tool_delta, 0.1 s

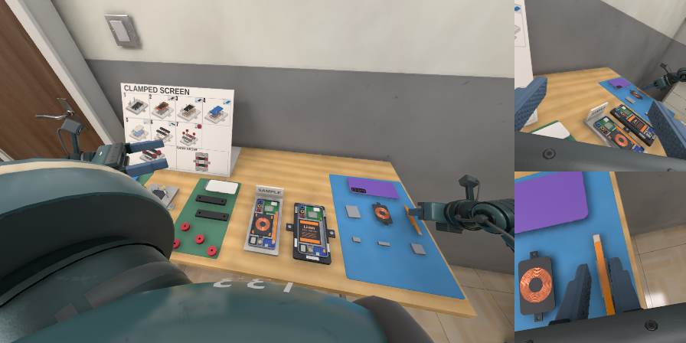R 496 472 316, 9 81 58, 99 1 -17, 22. L -234 263 345, 89 7 45, 46 -17 -87, 110. Base. Camera 513, 0 68 73, 100 0 0

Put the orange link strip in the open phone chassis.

R498500503500501500497 B500500500
